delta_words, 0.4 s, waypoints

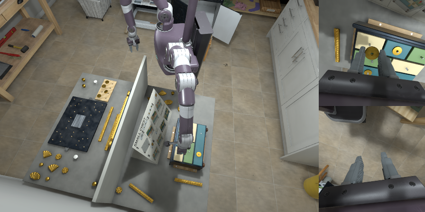R -185 1106 1174, -1 100 0, -91 -1 -41, 43. L 154 1071 299, -1 100 1, 13 -1 99, 32. Base. Camera 1255, 2 87 49, 100 -3 0

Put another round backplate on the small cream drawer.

R right 0 L right 6 down 13 near 7 tipnear 1 close 5 B500500500
